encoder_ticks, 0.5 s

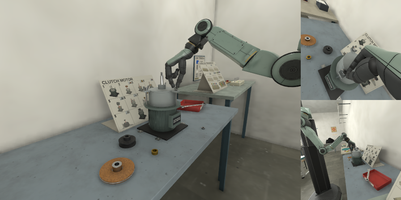R joints -66 19 106 21 -94 -29, 225 544 244, 0 0 -100, -21 98 0, 0, tips 19 47 149, 22 66 150, 8 52 88, -13 49 78. Torso joints 705. Base. Camera -434 366 337, 88 42 -24, 42 -91 -4
1296,2263,3260,2286,983,1720,0,19,47,149,22,66,150,8,52,88,-13,49,78,705,0,0,2048

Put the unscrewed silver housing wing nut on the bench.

1296,2271,3271,2286,964,1727,0,20,54,147,22,61,148,8,52,81,-13,49,72,705,0,0,2048
